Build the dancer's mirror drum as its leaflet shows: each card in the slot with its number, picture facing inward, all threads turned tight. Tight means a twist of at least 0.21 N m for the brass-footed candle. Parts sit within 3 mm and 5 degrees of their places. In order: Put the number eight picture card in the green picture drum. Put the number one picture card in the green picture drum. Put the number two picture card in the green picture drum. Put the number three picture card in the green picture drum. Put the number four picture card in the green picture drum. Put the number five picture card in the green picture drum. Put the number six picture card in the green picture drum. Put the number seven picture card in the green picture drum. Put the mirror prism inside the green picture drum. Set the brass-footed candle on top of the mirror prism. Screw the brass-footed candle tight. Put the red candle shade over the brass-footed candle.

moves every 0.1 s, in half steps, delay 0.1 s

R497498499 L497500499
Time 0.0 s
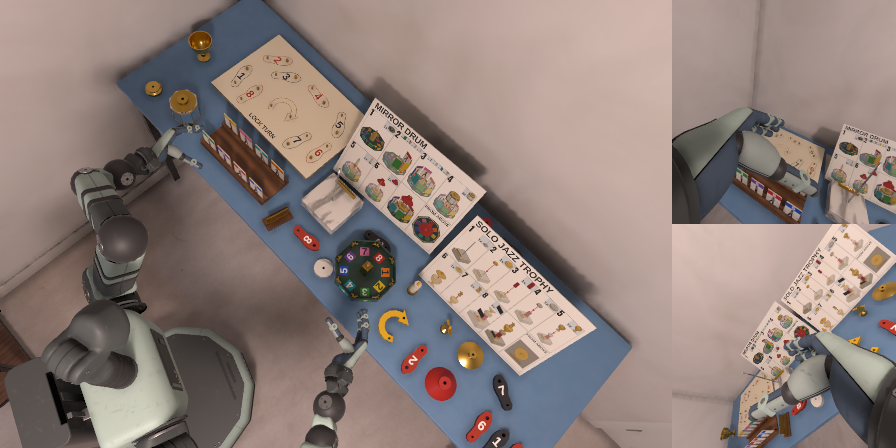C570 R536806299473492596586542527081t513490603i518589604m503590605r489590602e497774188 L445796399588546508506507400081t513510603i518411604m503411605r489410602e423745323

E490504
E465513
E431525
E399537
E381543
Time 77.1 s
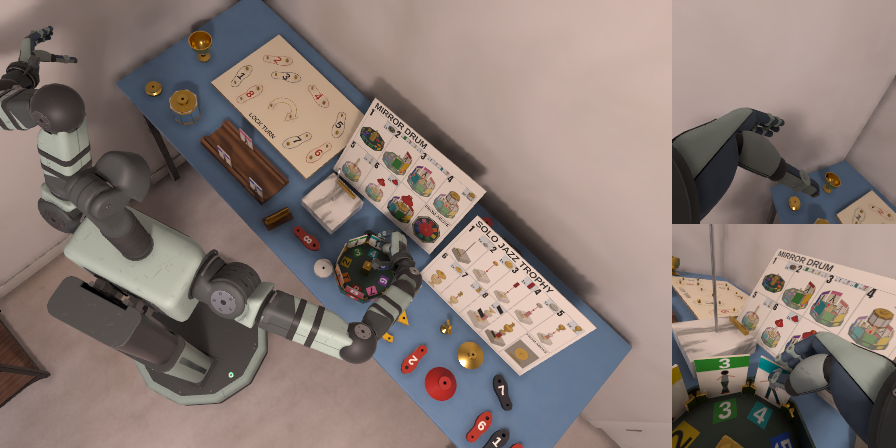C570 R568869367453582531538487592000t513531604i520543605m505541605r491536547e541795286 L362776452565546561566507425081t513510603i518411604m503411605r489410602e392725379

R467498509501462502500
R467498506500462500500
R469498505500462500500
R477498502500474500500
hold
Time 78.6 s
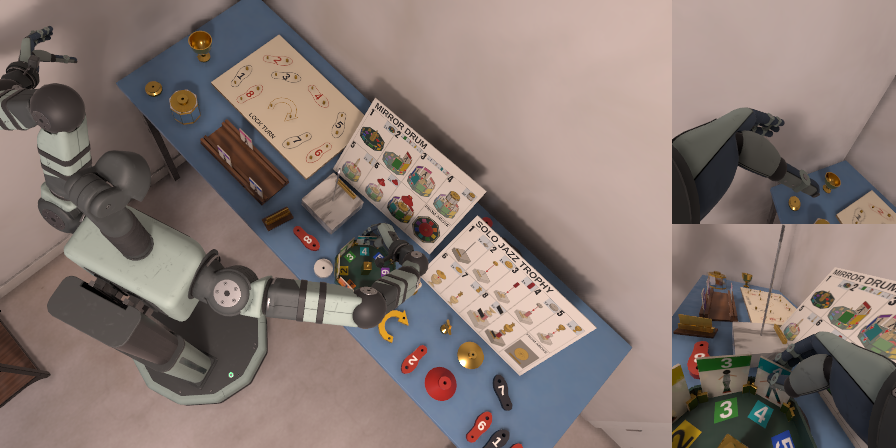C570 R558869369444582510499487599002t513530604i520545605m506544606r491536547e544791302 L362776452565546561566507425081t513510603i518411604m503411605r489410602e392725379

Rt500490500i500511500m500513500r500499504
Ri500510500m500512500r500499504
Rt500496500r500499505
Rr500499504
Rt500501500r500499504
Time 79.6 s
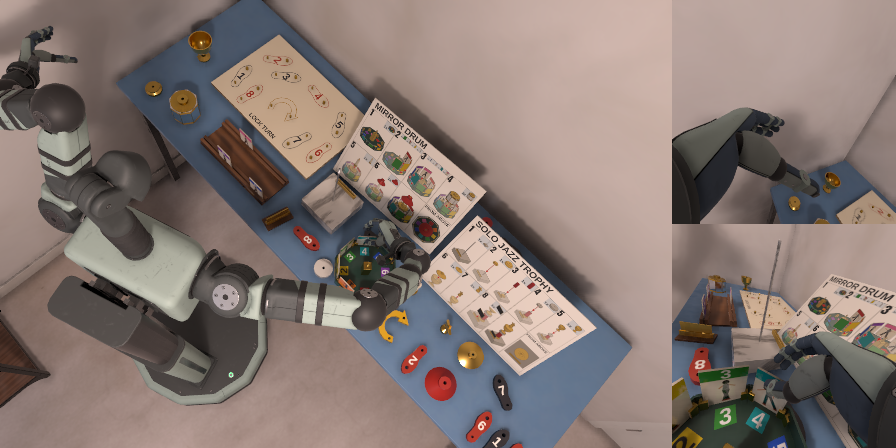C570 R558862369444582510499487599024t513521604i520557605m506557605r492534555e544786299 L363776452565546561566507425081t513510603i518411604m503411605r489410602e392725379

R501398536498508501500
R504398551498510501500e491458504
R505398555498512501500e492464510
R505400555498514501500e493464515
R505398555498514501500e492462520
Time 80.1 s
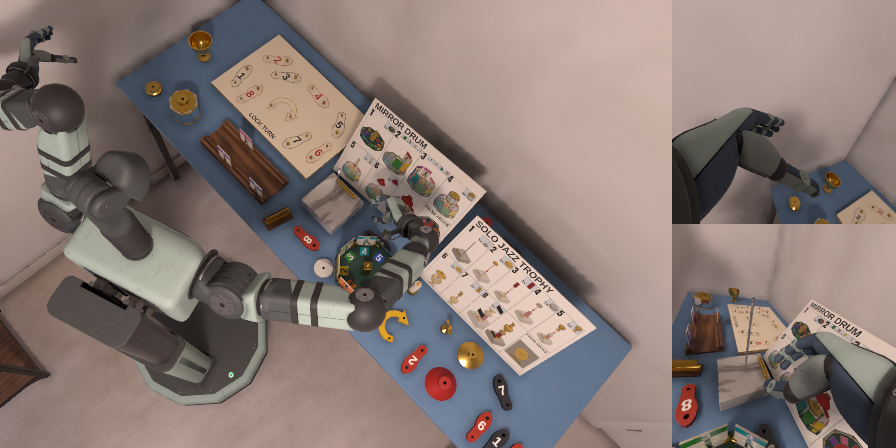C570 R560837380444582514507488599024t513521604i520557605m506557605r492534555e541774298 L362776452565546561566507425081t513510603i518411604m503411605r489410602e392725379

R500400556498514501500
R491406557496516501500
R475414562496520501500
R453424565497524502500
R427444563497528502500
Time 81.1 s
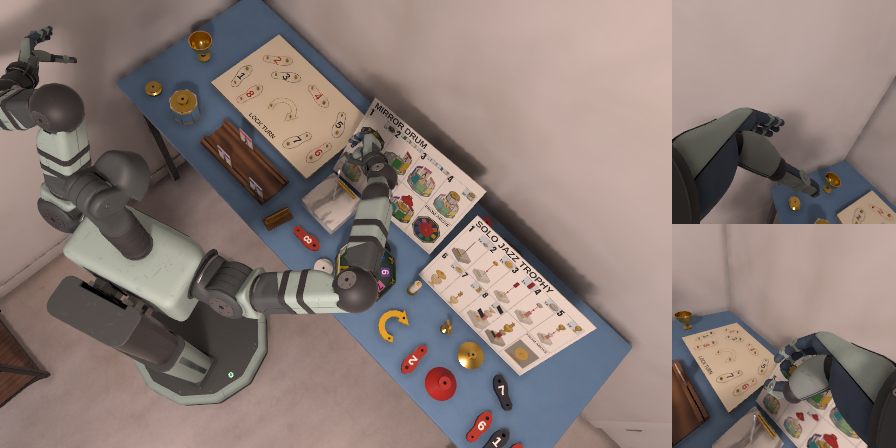C570 R537806410451582530546495589024t513521604i520557605m506557605r492534555e534755304 L362776452565546561566507425081t513510603i518411604m503411605r489410602e392724379

R409566506498518501500
R416576495498514501500
R422580489498512501500
R424582490498510501500
R424584490500510500500
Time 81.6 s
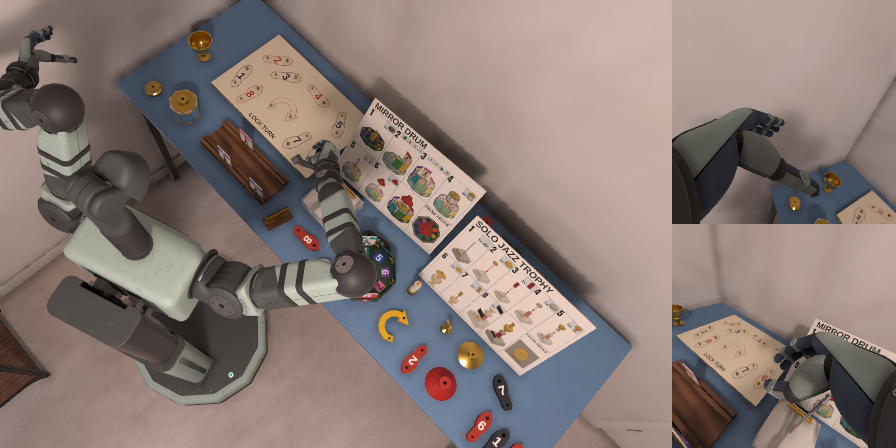C570 R514824411455582535559498581024t513521604i520557605m506557605r492534555e533753312 L362776452565546561566507425081t513510603i518411604m503411605r489410602e392725379

R424584490500510500500
R424584490498510501500
R426584488498510501500
R426584488498510501500
R427586490498510501500e466556619
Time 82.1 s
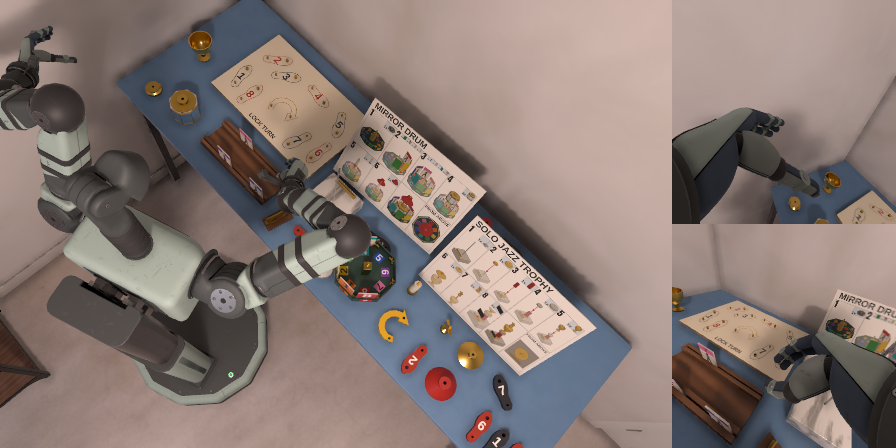C570 R494846409458582538566499575024t513521604i520557605m506557605r492534555e531757335 L362776453565546561566507425081t513510603i518411604m503411605r489410602e392725379

R434590493500508500500e462570612
R443594499500506500500e463584597
R461578500500504500500e471570567
R481538501
hold
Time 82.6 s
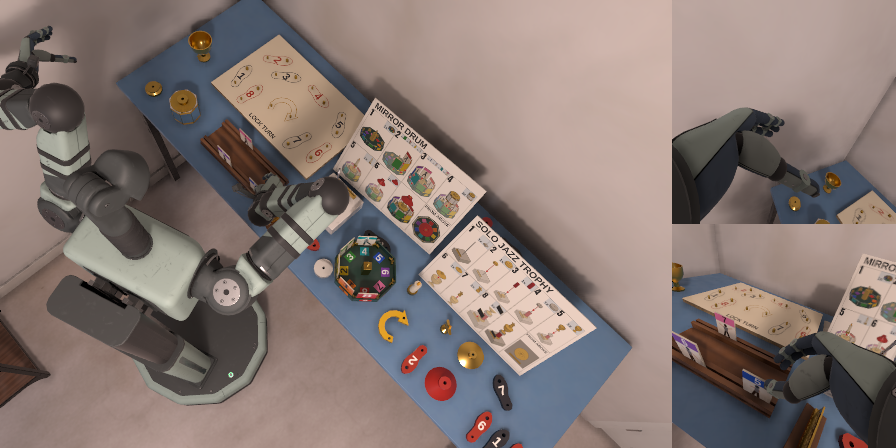C570 R479869408460582540571500571024t513521604i520557605m506557605r492534555e522775361 L362776453565546561566507425081t513510603i518411604m503411605r489410602e392725379

hold
hold
hold
hold
R504500499
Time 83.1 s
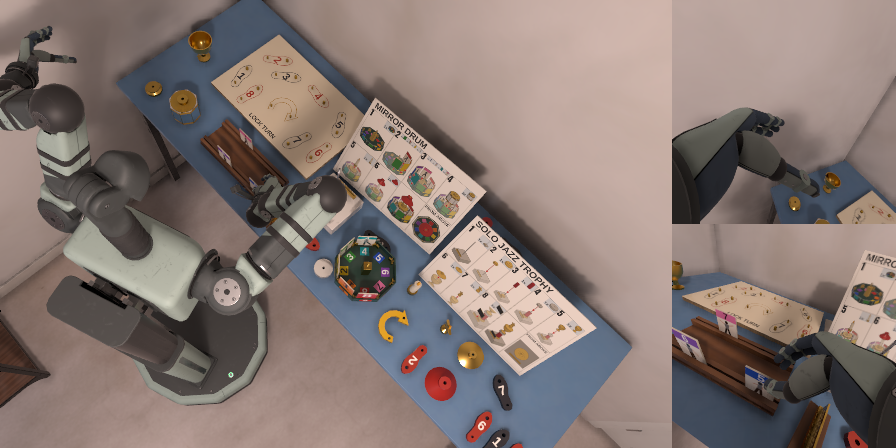C570 R478871408460582541571500571024t513521604i520557605m506557605r492534555e521776362 L362776452565546561566507425081t513510603i518411604m503411605r489410602e392725379

hold
hold
hold
hold
R486514508500502500500i500499500m500498500
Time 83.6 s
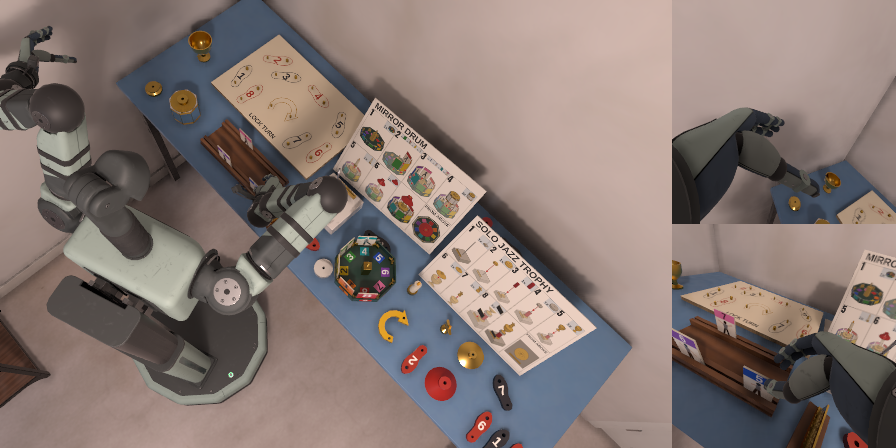C570 R479871409460582540571500571024t513521604i520557605m506557605r492534555e522776361 L362776452565546561566507425081t513510603i518411604m503411605r489410602e392725379

R474528516t500504500i500496500m500495500
R474534516m500495500
R485530510i500495500m500494500
R492520503t500503501i500495500m500494500
R499510498t500503501i500495500m500494500
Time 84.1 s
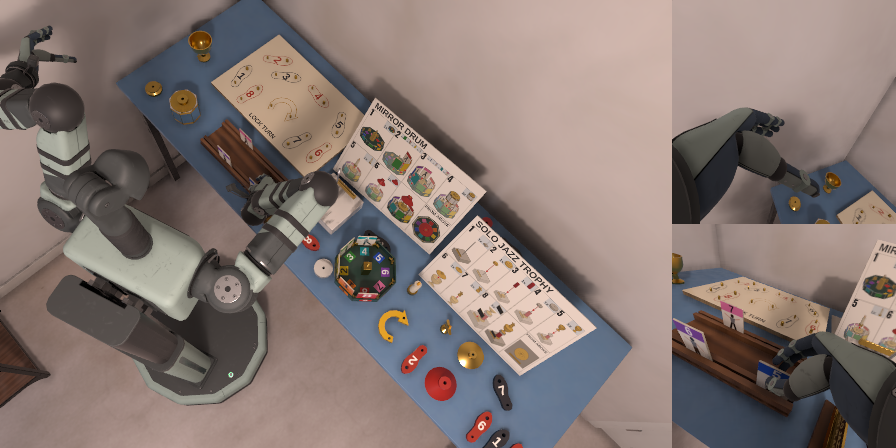C570 R474878412460582541571500570015t513524604i520552605m506551606r492534555e517782367 L362776453565546561566507425081t513510603i518411604m503411605r489410602e392725379

Rt500504500i500495500m500494500
Rt500506500i500495500m500494500
Rt500506500i500495500m500495500
Rt500505500i500495500
Rt500502499i499498500m500498499
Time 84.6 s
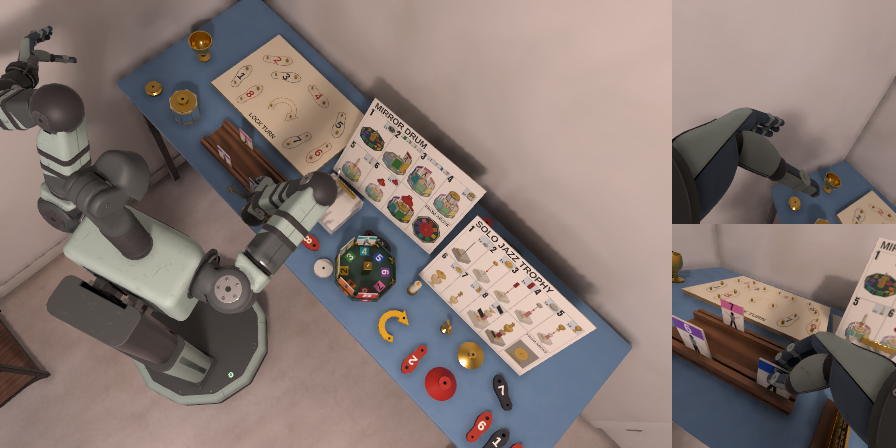C570 R474878412460582541571500570002t513530605i520545606m506544606r492534555e517783368 L362776453565546561566507425081t513510603i518411604m503411605r489410602e392725379

Rt500506497i499498498m499495497r500500499
R500492497t501512496i498496498m499493496r500500497
R500478497t501515495i499495498m499492496
R499442498
R500406497i499495498r500500498
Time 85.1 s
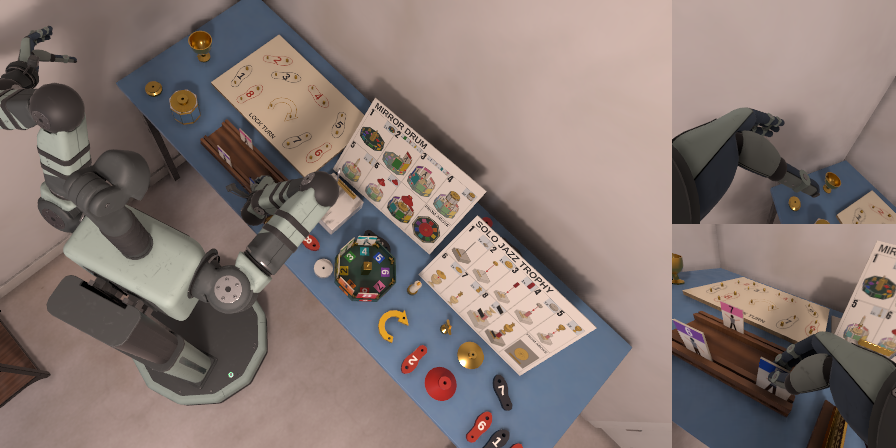C570 R474876412460582541571500570000t513532604i520543605m506543606r492534553e518782367 L362776453565546561566507425081t513510603i518411604m503411605r489410602e392725379

R505388497m499491495r500500498
R514388500r500500498
R536400502
R558408503r500501498e556452399
R574414504501500502500e567472382
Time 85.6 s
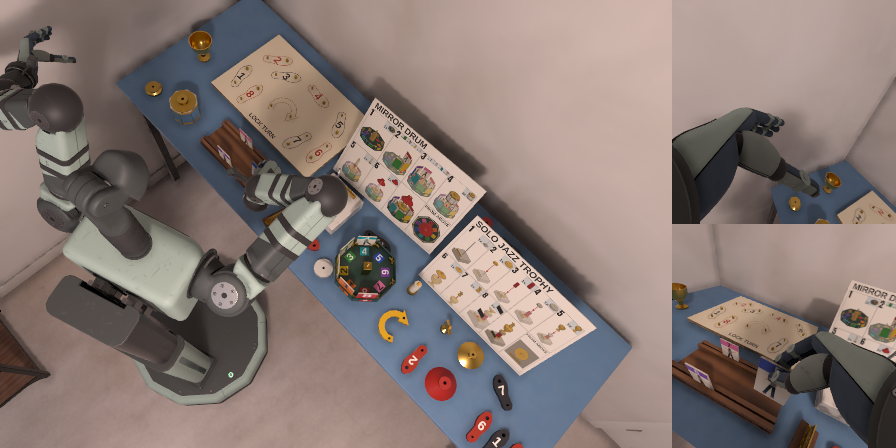C570 R480848412460582541572500570000t513532604i520543605m507542605r492534550e521762356 L362776453565546561566507425081t513510603i518411604m503411605r489410602e392725379

R579420505
R582422506r500501498
R579422505
R579420505
R579422505501500502500
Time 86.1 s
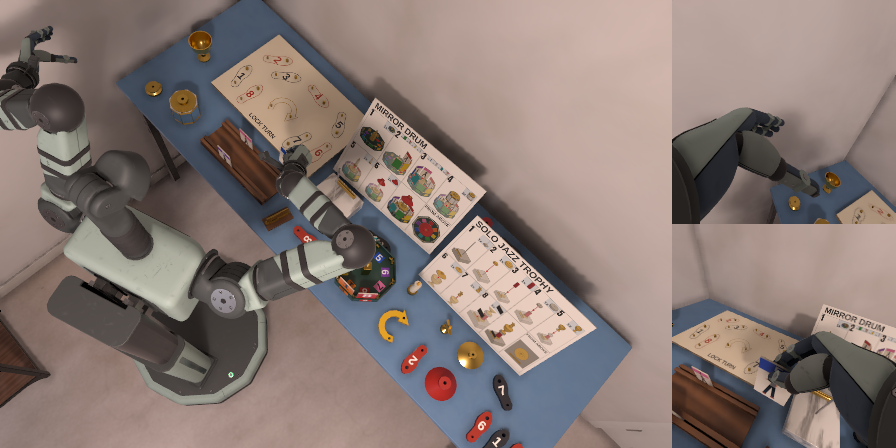C570 R501828414459582541572500570000t513532604i520543605m507542605r491536547e534757327 L362776452565546561566507425081t513510603i518411604m503411605r489410602e392724379

R581422507
R581424507
R583424503
R583428500502500499500
R589436494
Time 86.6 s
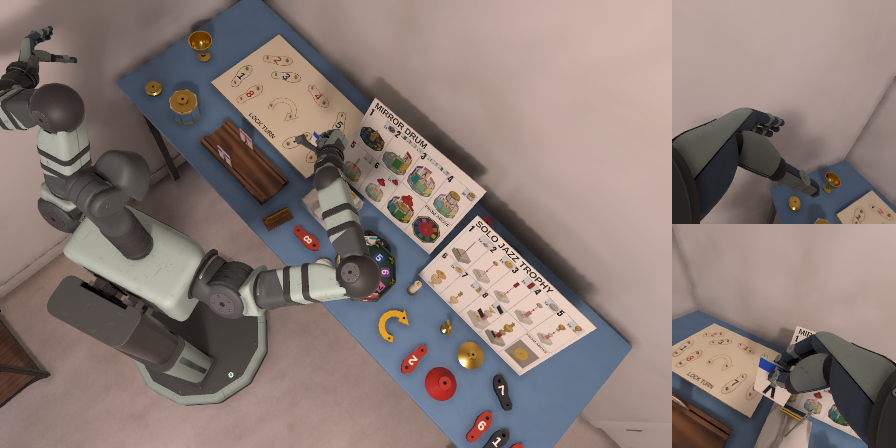C570 R523808416459581542572501570000t513532604i520543605m507542605r491536547e536758311 L362776452565546561566507425081t513510603i518411604m503411605r489410602e392725379

R596448487
R602460478501502502500
R601472470e509522479
R603486462503500500500
R602496458503500500500
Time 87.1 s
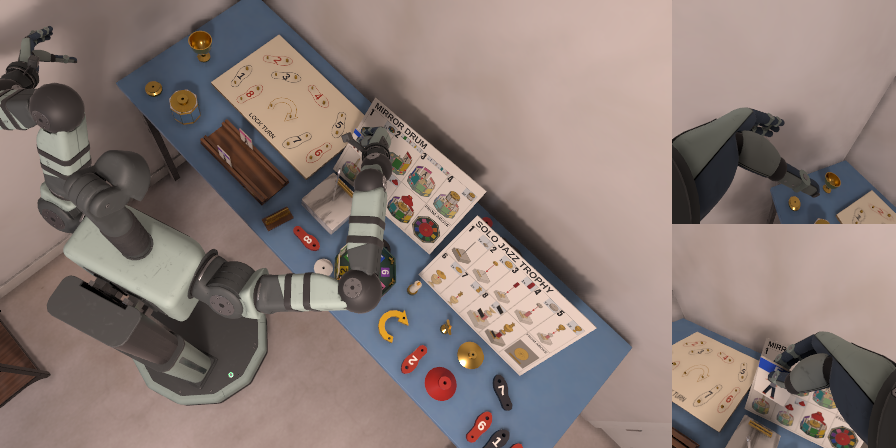C570 R548797411458580543572500569000t513532604i520543605m507542605r491536547e537761304 L362776452565546561566507425081t513510603i518411604m503411605r489410602e392725379

R600506452
R592516447501500502500i499496499m497491495
R581536441
R564554435
R545568432503502500500
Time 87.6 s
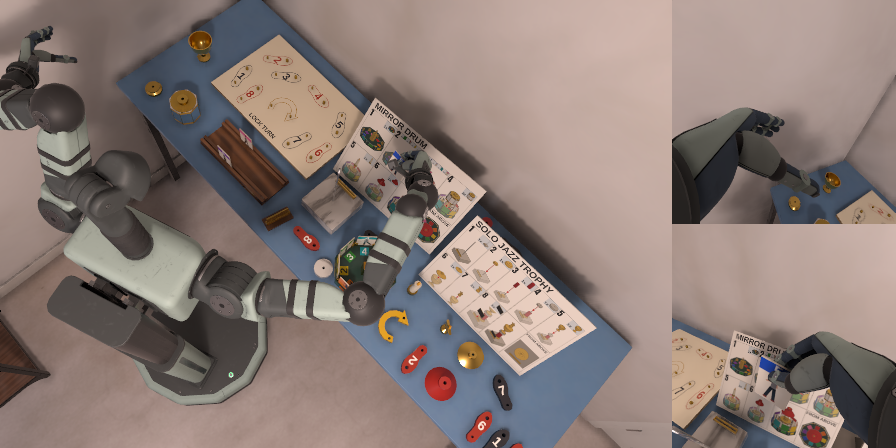C570 R573803397457579544572501570000t513532604i520544606m505542605r491536547e540768299 L362776452565546561566507425081t513510603i518411604m503411605r489410602e392725379

R528578432i499494497m500493496
R514586434e505580455
R507588434500500500500e502590457
R506590432
R507588434i499496499m499492496
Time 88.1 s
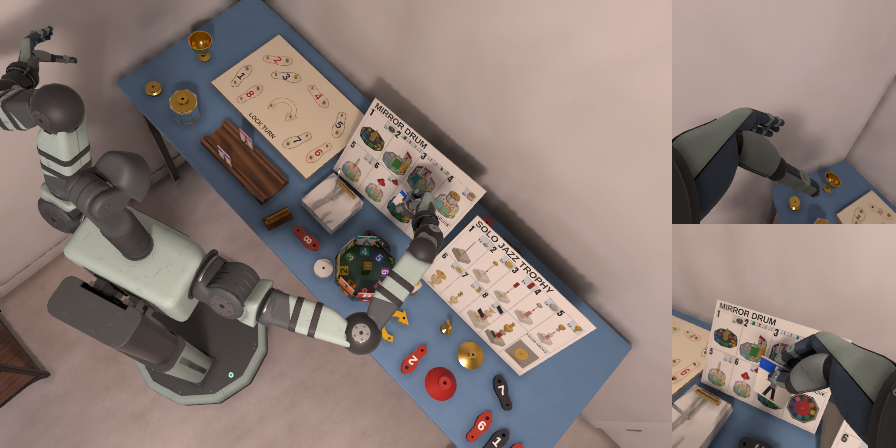C570 R579825380457578545572500569000t513532604i520544605m505542605r491536547e541787287 L362776452565546561566507425081t513510603i518411604m503411605r489410602e392724379

R502588440501500502500
R494588446
R485580454
R479572466
R474568474
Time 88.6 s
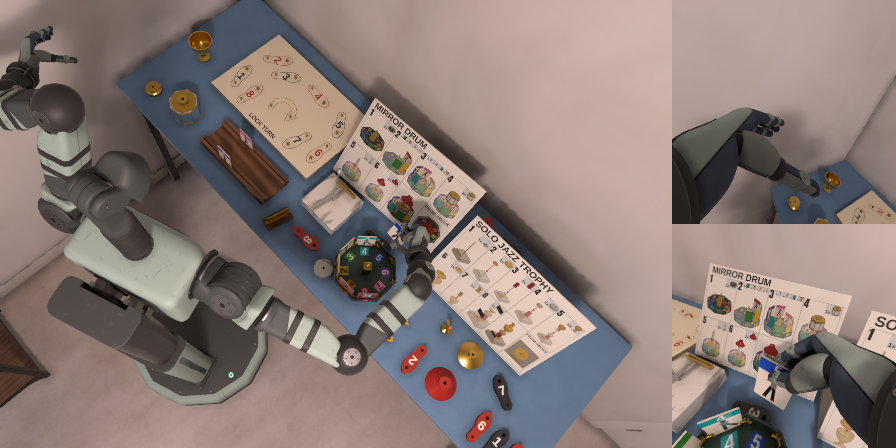C570 R579847366456577546572500569000t513532604i521544606m505542606r491536547e536806278 L362776452565546561566507425081t513510603i518411604m503411605r489410602e392725379

R474562477t500513495i498495498
R481538484
R491512494
hold
hold
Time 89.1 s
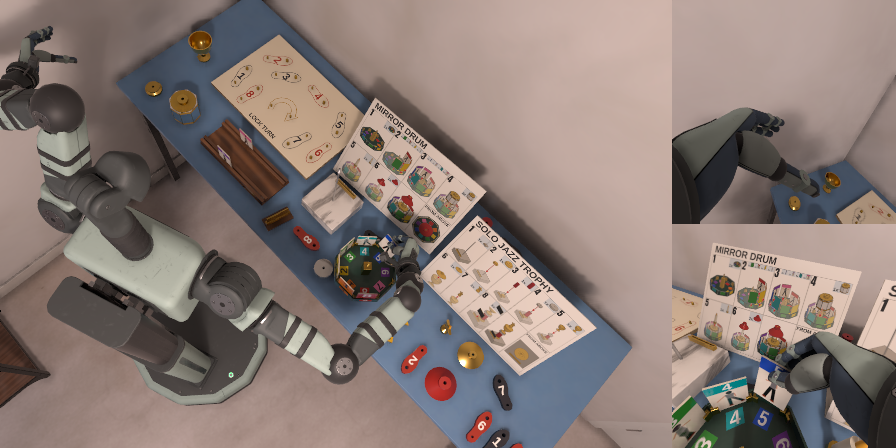C570 R575858362456577545572500569000t513532604i520544606m505542606r491536547e532813273 L362776452565546561566507425081t513510603i518411604m503411605r489410602e392725379

hold
hold
R496496498
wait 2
Rt499513495m500493496
hold
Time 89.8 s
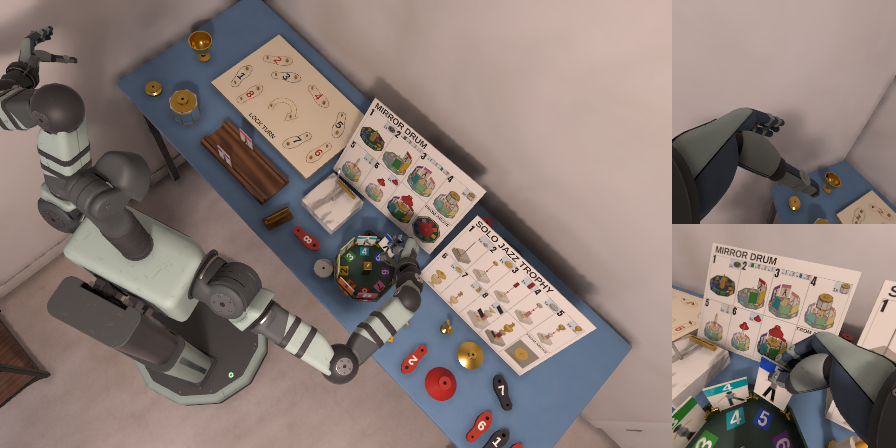C570 R575858362456578545572500569000t513532604i520544606m505542606r491536547e532813273 L362776452565546561566507425081t513510603i518411604m503411605r489410602e392725379

hold
hold
Re502484496
Re503474493
Re503470493
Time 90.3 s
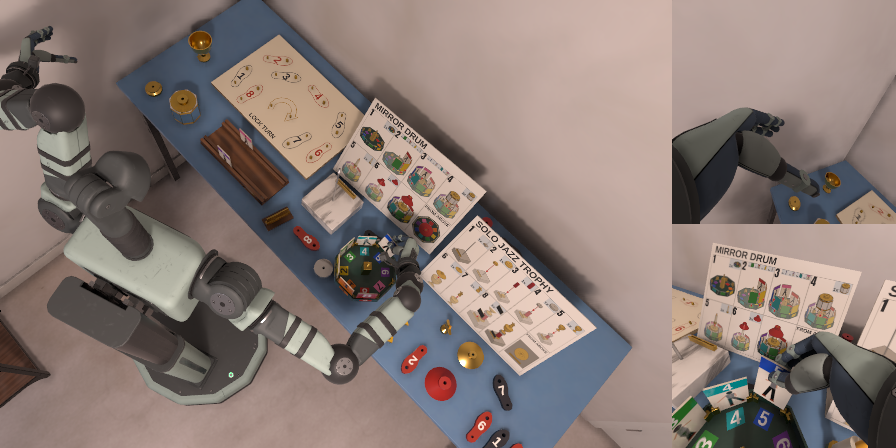C570 R575858362456577545572500569000t513532604i520544605m506542606r491536547e532812273 L362776452565546561566507425081t513510603i518411604m503411605r489410602e392725379

R497496500m498492495e505472497
Re503476498
Re504478499
R497498495506498498500
R496498491517496496500m501493496e489500484
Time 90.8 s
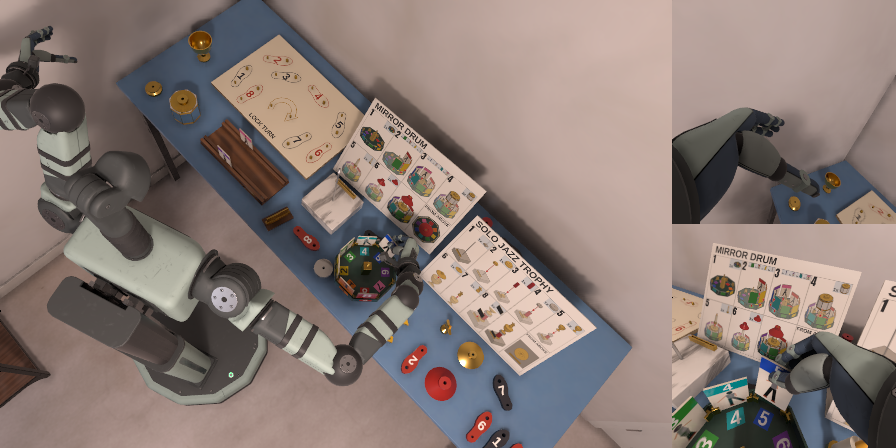C570 R575858362456577545572500569000t512532604i520544605m503542605r491536547e533805272 L362776452565546561566507425081t513510603i518411604m503411605r489410602e392725379

R495500486525494494500e483514480
R494502485528492495500
R496506488525492497500
R497514492
R499518498
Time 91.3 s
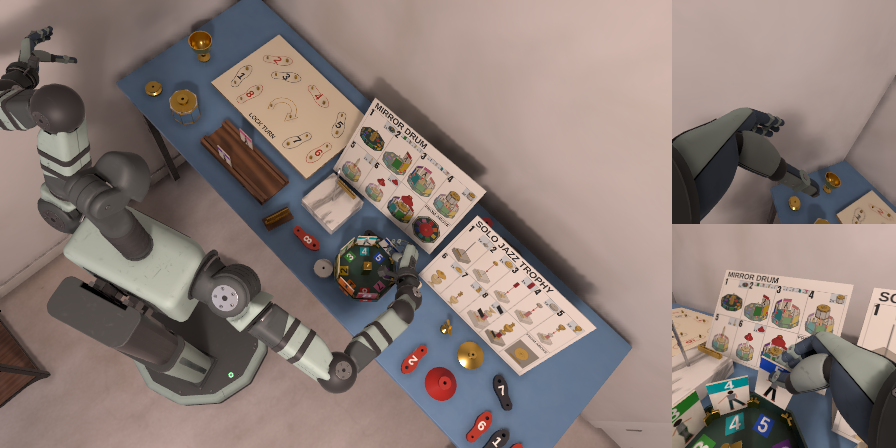C570 R574859359456569557568484572000t512532604i520544605m505542605r491536547e530808268 L362776452565546561566507425081t513510603i518411604m503411605r489410602e392725379

R502516503
R505512507
R505510507
R504508502
R503506498
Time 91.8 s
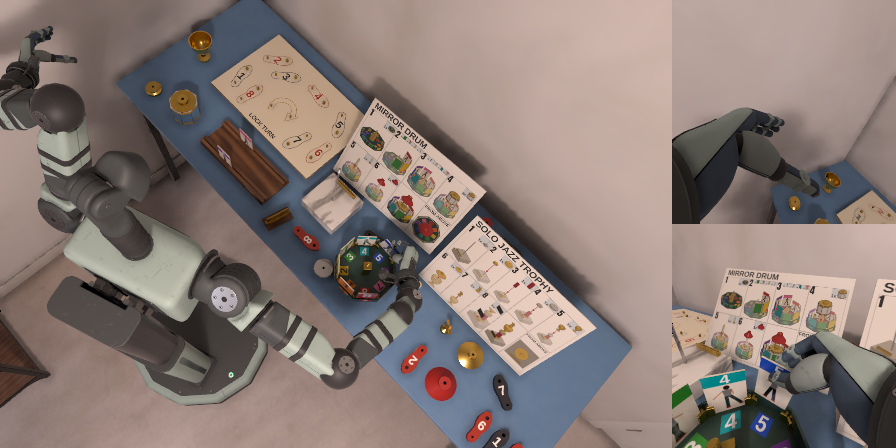C570 R575863360455568558567483572000t512532604i520544605m505542605r491536547e531809271 L362776452565546561566507425081t513510603i518411604m503411605r489410602e392725379

R500508497497500495500
R496506501491500491500
R489506505489500488500
R484512509484500484500t499512495i499494497
R484516509484500484500
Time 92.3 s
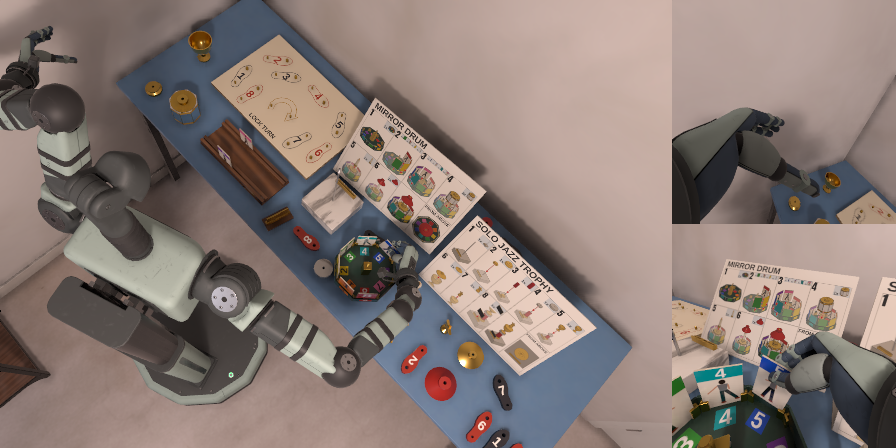C570 R576865361459573554567484573000t512532604i520544606m505542605r491536547e532808271 L362776452565546561566507425081t513510603i518411604m503411605r489410602e392725379

R489516508489500488500
R489512508494496495500
R487504509498488497500
R485500513499478498500
R480498517500468500500
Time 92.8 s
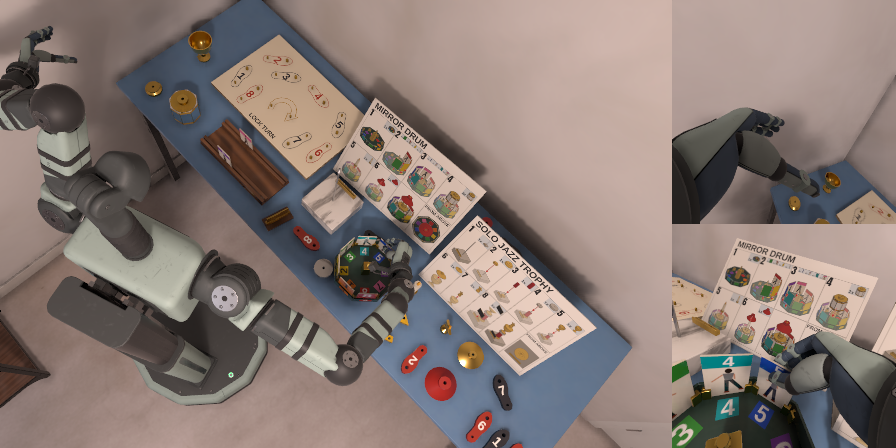C570 R573869363464581546562484577000t512532604i520544605m505542605r491536547e533806273 L362776452565546561566507425081t513510603i518411604m503411605r489410602e392725379

R477496519500462500500
R475496517500462500500
R473498514500462500500
R471498511500460500500
R470498509500460500500
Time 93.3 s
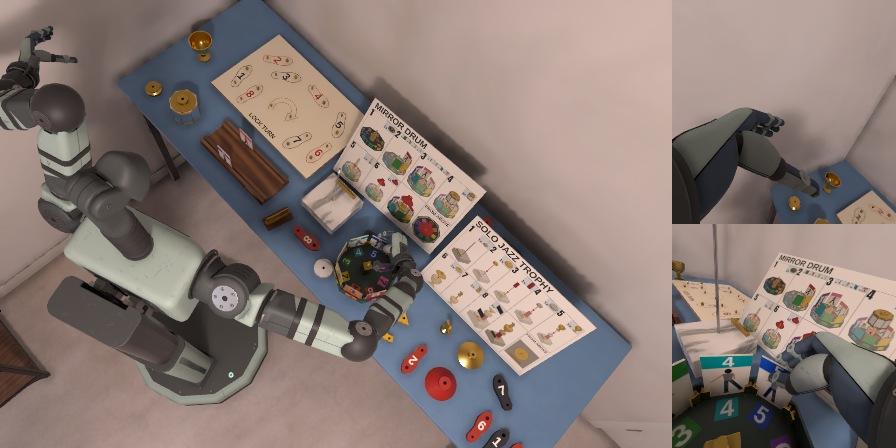C570 R567869367451581532536485592000t512532604i520544605m505542605r491536547e541796286 L362776452565546561566507425081t513510603i518411604m503411605r489410602e392725379

R468498510500462500500
R469498507500462500500
R469496505500462500500
R475496503500468500500
R484498502
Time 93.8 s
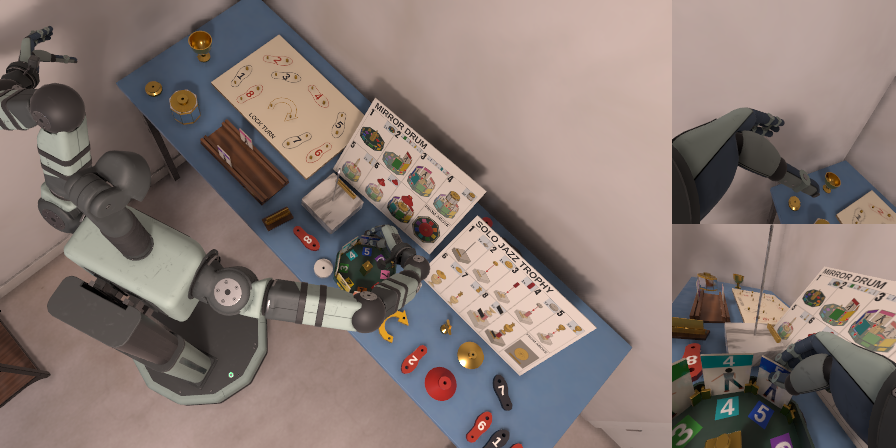C570 R560869369443581513501485599000t512532604i520544605m505542605r491536547e544793301 L362776452565546561566507425081t513510603i518411604m503411605r489410602e392725379

hold
R496498498502500499500
hold
hold
Rt499507498i499497499m500496498
